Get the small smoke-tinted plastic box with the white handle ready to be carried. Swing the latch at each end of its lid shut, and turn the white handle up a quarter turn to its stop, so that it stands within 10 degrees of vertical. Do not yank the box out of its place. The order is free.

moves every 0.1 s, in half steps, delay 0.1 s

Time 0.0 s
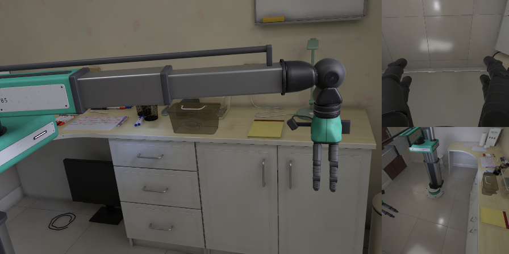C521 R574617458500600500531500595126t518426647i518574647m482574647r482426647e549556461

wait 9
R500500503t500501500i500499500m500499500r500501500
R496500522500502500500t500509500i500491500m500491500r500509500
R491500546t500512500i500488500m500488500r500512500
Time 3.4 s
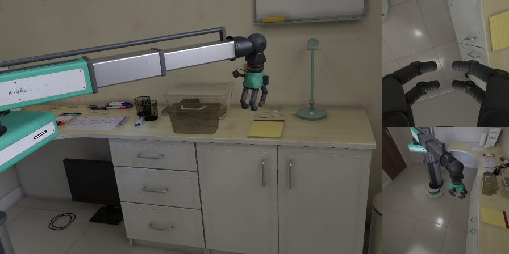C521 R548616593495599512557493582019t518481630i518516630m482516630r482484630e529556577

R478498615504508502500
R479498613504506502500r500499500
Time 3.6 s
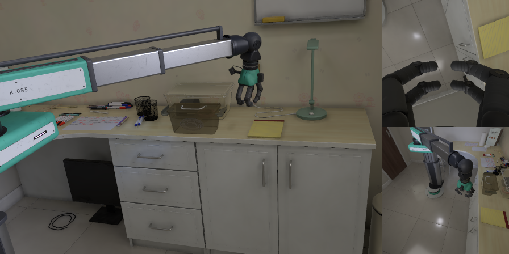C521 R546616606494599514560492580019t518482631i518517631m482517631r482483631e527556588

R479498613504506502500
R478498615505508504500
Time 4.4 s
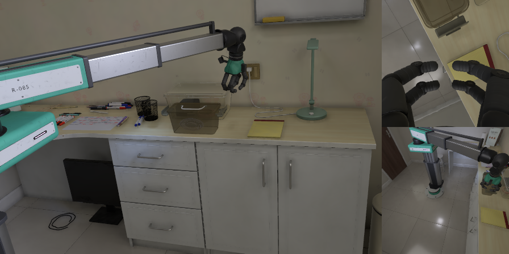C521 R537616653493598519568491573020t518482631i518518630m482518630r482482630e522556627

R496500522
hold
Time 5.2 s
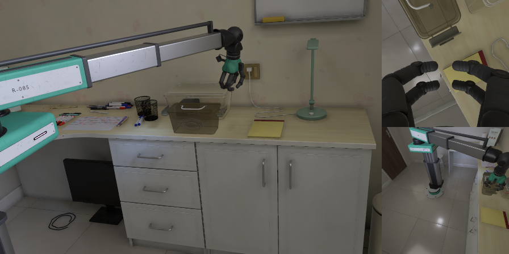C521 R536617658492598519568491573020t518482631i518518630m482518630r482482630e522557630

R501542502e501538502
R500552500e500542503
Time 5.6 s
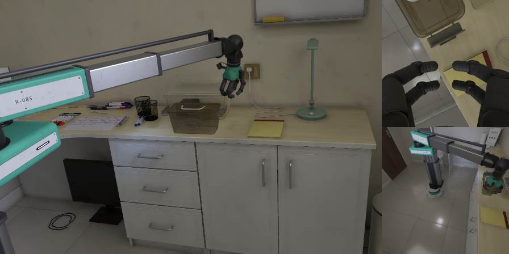C521 R536627658493598518568492573020t518482631i518518630m482518630r482482630e522567630

R500554500e500542500
R500556500e500542500
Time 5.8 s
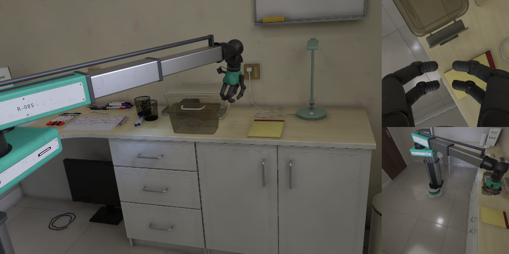C521 R536632658493598518568492573020t518482631i518518630m482518630r482482630e522572630

R500554500e500542500
R500556500e500542500
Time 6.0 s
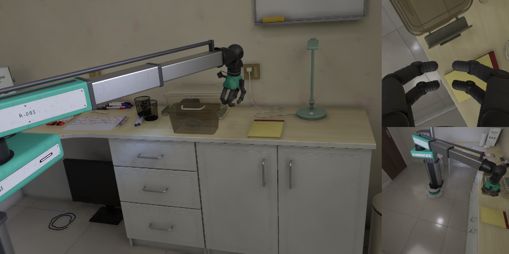C521 R536637658493598518568492573020t518482631i518518630m482518630r482482630e522577630

R500556500e500542500
R500554500e500542500
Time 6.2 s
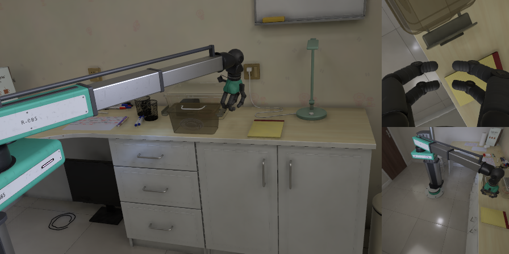C521 R536642658493598518568492573020t518482631i518518630m482518630r482482630e522582630

R500556500e500542500
R500554500e500542500
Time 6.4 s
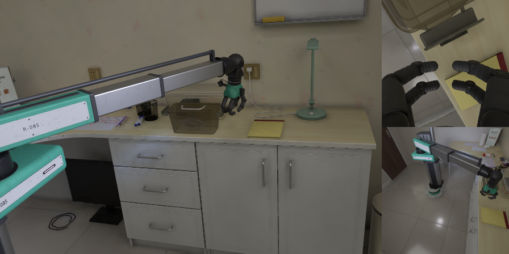C521 R536647658493598518568492573020t518482631i518518630m482518630r482482630e522587630

R500552500e502542499
R500546500e502542496
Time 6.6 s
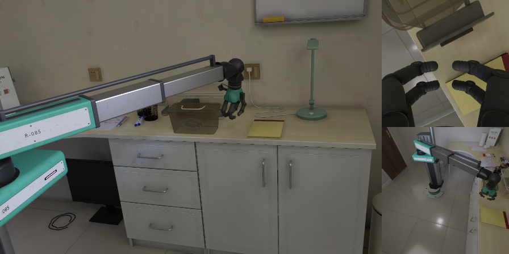C521 R536651658493598518568492573020t518482631i518518630m482518630r482482630e522589630

R500536500e502536496
R500518500e502520499
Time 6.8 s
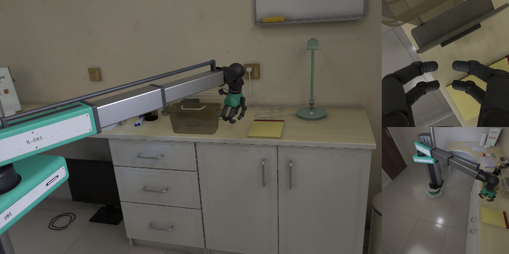C521 R536655658492598519568491573020t518482631i518518630m482518630r482482630e522594630

hold
hold
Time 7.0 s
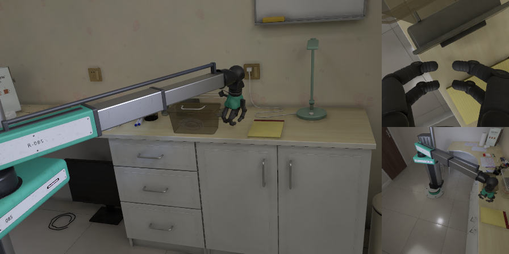C521 R536657658492598519568491573020t518482631i518518630m482518630r482482630e522597630

hold
hold
R490500510
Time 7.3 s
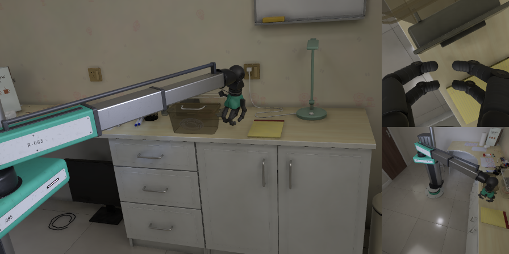C521 R536657658492598519568491573020t518482631i518518630m482518630r482482630e522596630

R478500518
R476500514503500500500
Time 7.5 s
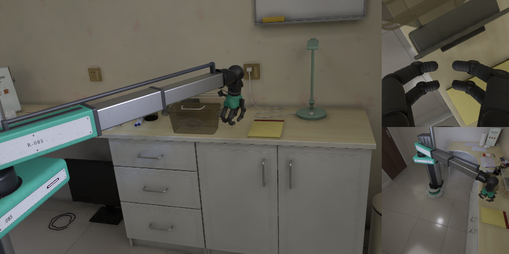C521 R534657660492598519568491573020t518482631i518518630m482518630r482482630e520596632

R480496507508500504500
R488490504517500507500
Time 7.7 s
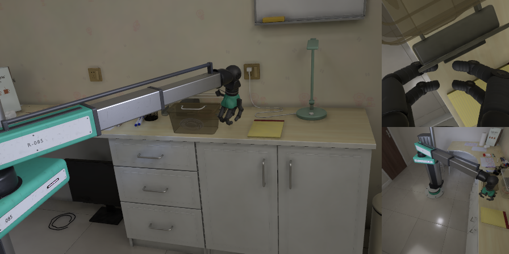C521 R532656661491597522568490572020t518482631i518518630m482518630r482482630e518597631

R497484502524500510500
R502478499528500512500
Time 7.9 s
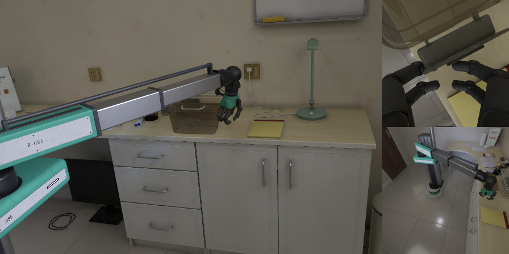C521 R531655661488594531569486571020t518482631i518518630m482518630r482482630e519597626

R500474500528500512500
R498474501525500512500
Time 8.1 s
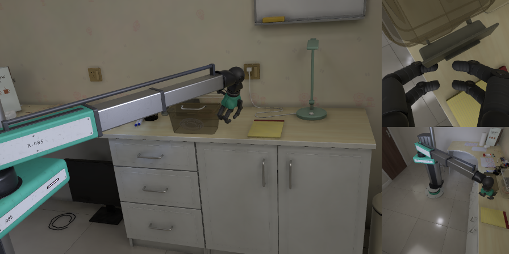C521 R531652662483590541569482570020t518482631i518518630m482518630r482482630e521597621

R497476502523500508500
R491482504517500507500
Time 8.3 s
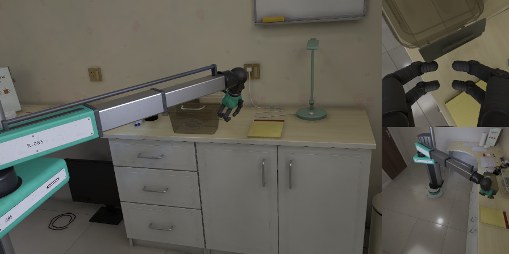C521 R530649662480585548570478568020t518482631i518518630m482518630r482482630e523596617

R488486504513500505500
R492488503511500505500
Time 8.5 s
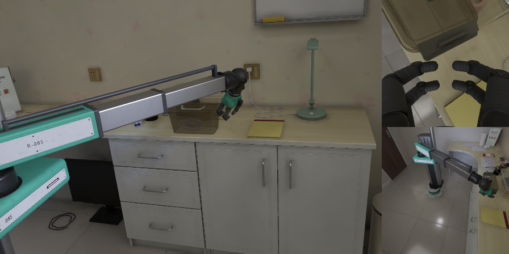C521 R529647663479582552571476567020t518482631i518518630m482518630r482482630e522597615

R497488500509498506500
R499476498516494508500
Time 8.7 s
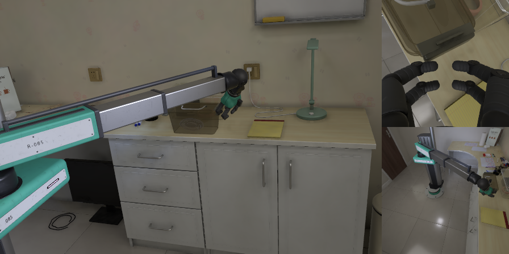C521 R529646663477580555571475566020t518482631i518518630m482518630r482482630e523597614

R497466500522490514500
R486462498521484519500
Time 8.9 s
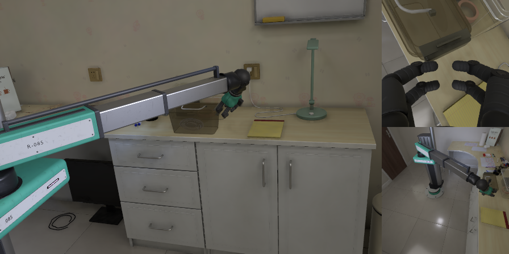C521 R528642663471574561570473567020t518482631i518518630m482518630r482482630e526597611

R474460498518482522500
R456458499517480520500
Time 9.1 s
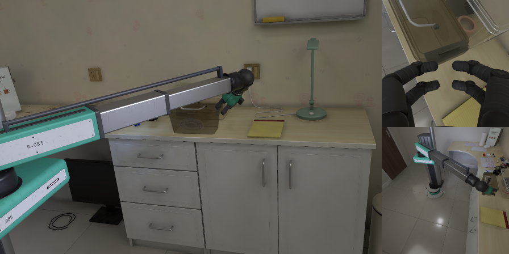C521 R525638663461567563567474569020t518482631i518518630m482518630r482482630e529597610

R436460503515478518500
R430472512510476518500
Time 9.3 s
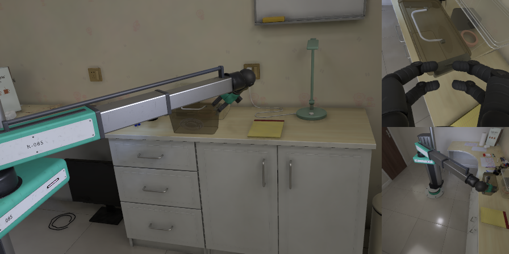C521 R518633663451560563563474573020t518482631i518518630m482518630r482482630e527596610

R434486517499474516500
R435500522489472512500
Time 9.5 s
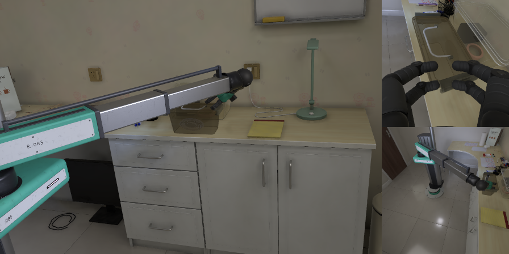C521 R510631665441557558557477579020t518482631i518518630m482518630r482482630e526597614

R433506523484472509500
R434512524482472505500
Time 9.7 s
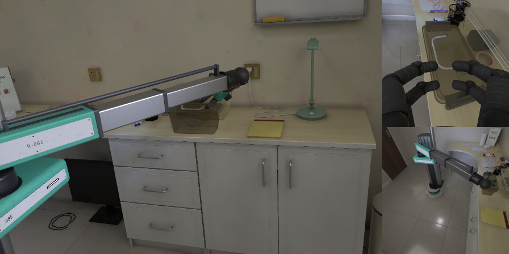C521 R502632667434558548549484586020t518482631i518518630m482518630r482482630e523597622

R430512525480472502500
R427518525479476498500
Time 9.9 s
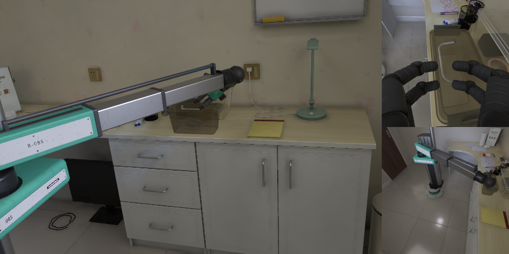C521 R494634669429560536539491592020t518482631i518518630m482518630r482482630e519597631

R427520525479480495500
R450514516485488493500
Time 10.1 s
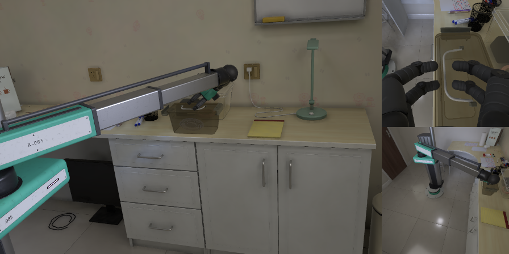C521 R486636672427564526532498595020t518482631i518518630m482518630r482482630e512597639

R480510507494496495500
R496504501
